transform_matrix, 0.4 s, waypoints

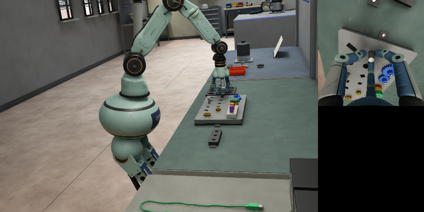R 406 152 35, -1 0 -100, 97 -23 -1, 25, tips 0 -21 147, 18 10 147, -17 10 146. Base. Camera 627 -1763 572, -28 92 -29, 96 26 -11
matrix: 0.233 0.973 -0.008 0.406 0.973 -0.233 -0.002 0.152 -0.004 -0.008 -1.000 0.035; gripper: 0.025; thumb: 0.000 -0.021 0.147; index: 0.018 0.010 0.147; middle: -0.017 0.010 0.146
base: 0.000 0.000 0.000

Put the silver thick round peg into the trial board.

matrix: 0.233 0.973 -0.008 0.408 0.973 -0.233 -0.002 0.158 -0.004 -0.007 -1.000 0.066; gripper: 0.034; thumb: 0.000 -0.025 0.147; index: 0.022 0.012 0.147; middle: -0.022 0.012 0.147
